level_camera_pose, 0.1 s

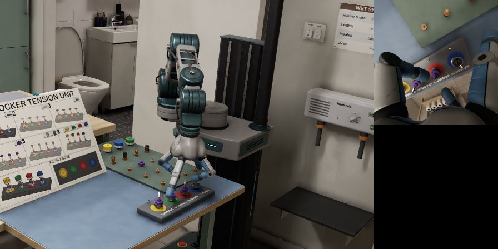R 51 662 1468, 0 100 0, 93 0 -37, 39, tips 0 -29 127, 124 0 139, 0 29 128, -124 0 138. Base. Camera 722, 3 31 95, 100 -9 0
R513665617500600500593500463039t500500500i500500500m500500500r500500500 B500500500

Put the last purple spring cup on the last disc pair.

R511657620500600500593501464038t500501499r501500500
